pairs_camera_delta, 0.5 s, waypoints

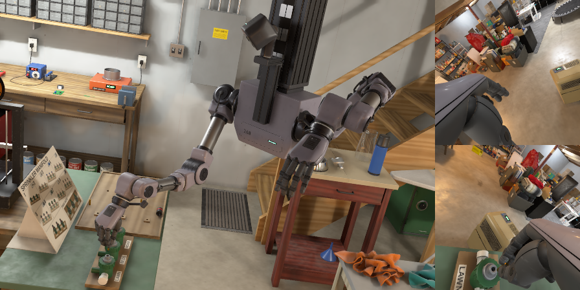R -386 350 1721, -16 92 36, -48 25 -84, 0, tips 14 38 124, 21 54 126, 5 52 126, -12 41 60, -27 39 54. L 199 100 1269, -16 92 35, 62 -19 76, 96, tips 15 12 123, 26 -105 124, 5 -106 125, -16 -106 122, -40 -102 103. Base. Camera 1148, 16 -92 -36

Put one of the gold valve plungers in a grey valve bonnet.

R: position x=-2 y=+14 z=-2 rotation rx=-0.4 ry=+0.2 rz=+0.0 thumb thumb_x=+0 thumb_y=+5 thumb_z=-1 index index_x=+0 index_y=-2 index_z=-1 middle middle_x=+0 middle_y=-3 middle_z=-1 ring ring_x=+0 ring_y=+0 ring_z=+0 little little_x=+0 little_y=+0 little_z=+0 | L: position x=+0 y=+0 z=+0 rotation rx=+0.1 ry=+0.0 rz=+0.1
